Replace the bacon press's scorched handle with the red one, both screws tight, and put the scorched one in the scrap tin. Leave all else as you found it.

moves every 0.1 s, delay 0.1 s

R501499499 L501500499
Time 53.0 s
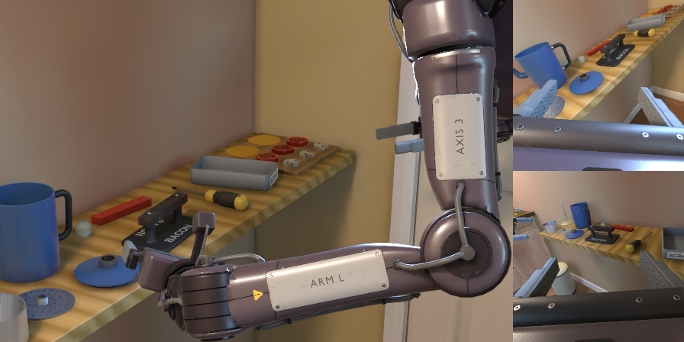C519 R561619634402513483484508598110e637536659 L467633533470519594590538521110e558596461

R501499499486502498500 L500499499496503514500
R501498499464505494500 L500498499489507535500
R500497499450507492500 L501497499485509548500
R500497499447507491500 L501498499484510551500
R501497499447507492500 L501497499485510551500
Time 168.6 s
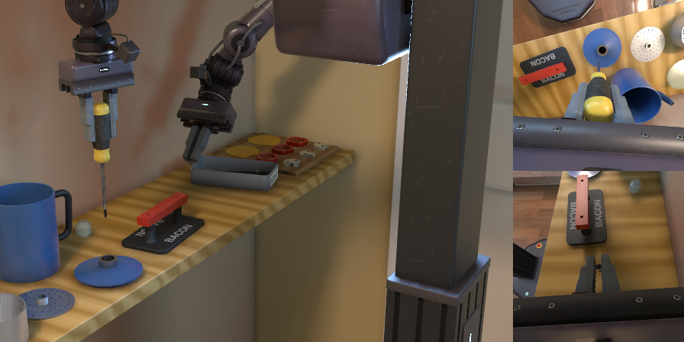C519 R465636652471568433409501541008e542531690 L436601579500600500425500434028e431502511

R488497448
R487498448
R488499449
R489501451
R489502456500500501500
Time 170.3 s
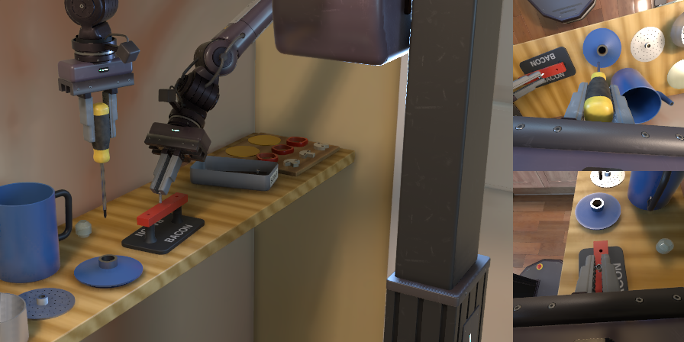C519 R455637611470568433409500540008e529539683 L436601579500600500425500434028e431502511

hold
R499500495
R496500491
R493501485
R492503482
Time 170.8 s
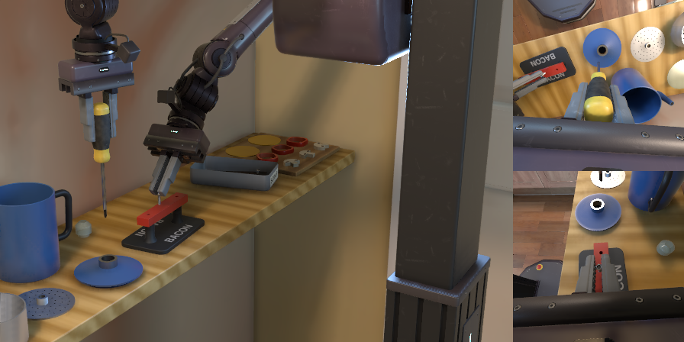C519 R454637610470568433408500540008e528540682 L436601579500600500425500434028e431502511

R493502484
R495500490
R498500495
hold
hold
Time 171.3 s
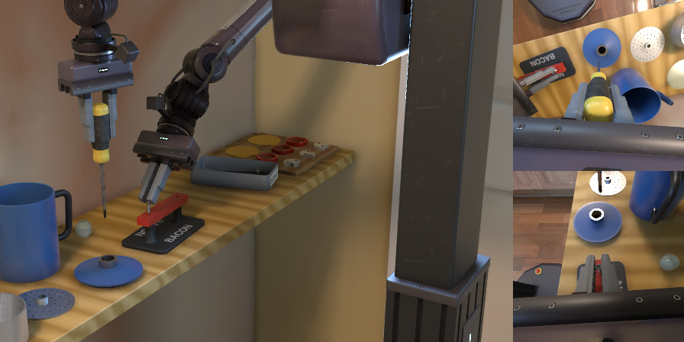C519 R450638603471568433409500540008e523542679 L436601579500600500425500434028e431502511

hold
hold
R501500501
R501502501
R501504500
hold
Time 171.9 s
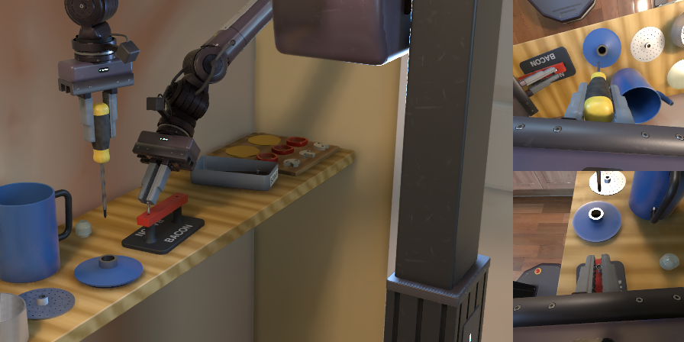C519 R450639603470568433409500540008e523543678 L436601579500600500425500434028e431502511

hold
hold
R502502500
R502504500
R502505499
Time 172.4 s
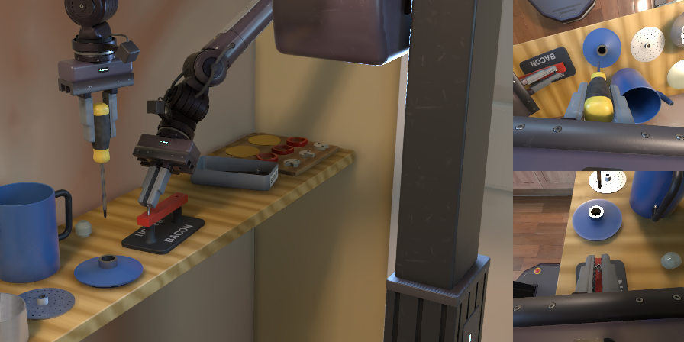C519 R450641603471568433409500540008e523543678 L436601579500600500425500434028e431502511

R502505499501500500514
hold
R501500500500500500500
hold
hold
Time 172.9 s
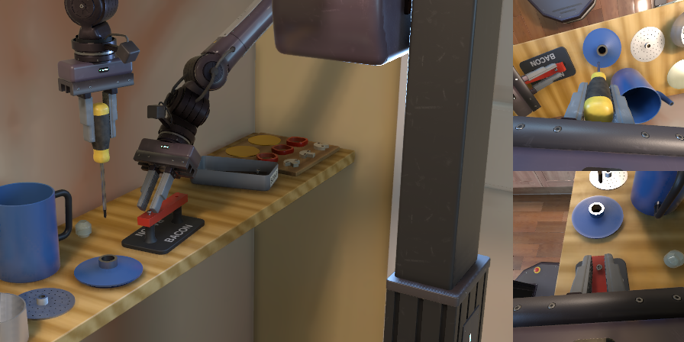C519 R451642603471569433409500540022e523544677 L436601579500600500425500434028e431502511

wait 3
R502496501
R504493505
R509490515
R516489524
R522490534
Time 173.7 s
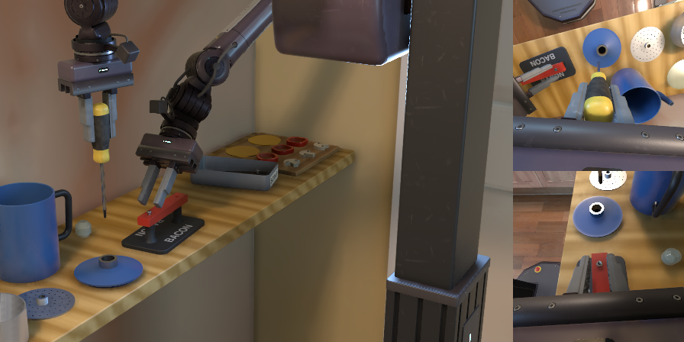C519 R452640606471569433409500540022e525542680 L436601579500600500425500434028e431502511

R525493541
R527496544
R526498544
R526500544
R526500544
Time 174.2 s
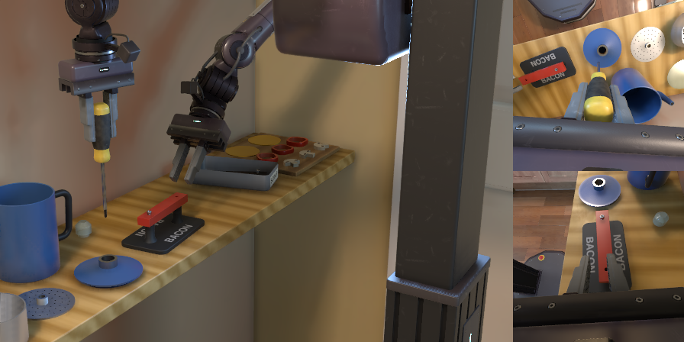C519 R465637628470569433409500541022e540535689 L436601579500600500425500434028e431502511

R526501543
R526501543
R526502543
R526503543
R526504543
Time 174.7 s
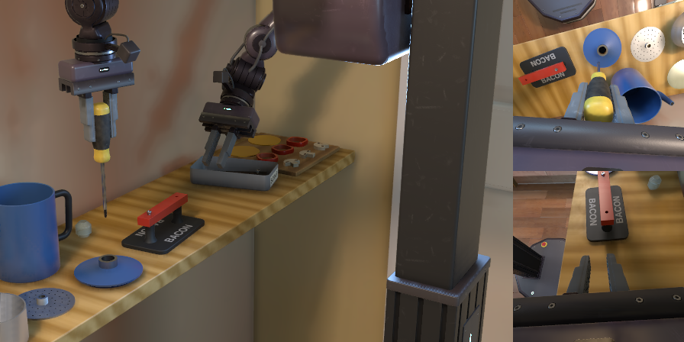C519 R479637653470568433409500541022e552530692 L436601579500600500425500434028e431502511

R526505543
R526507543
R525509542
R522513537
R519516531500500500508
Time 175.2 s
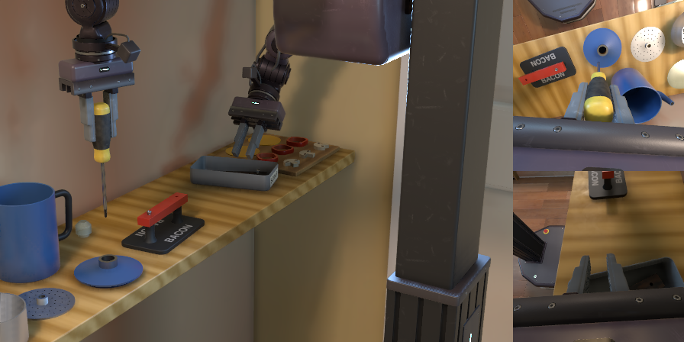C519 R493641678470568433409500541022e556530693 L436601579500600500425500434028e431502511

R514514522
R508510512
R504505505
hold
hold
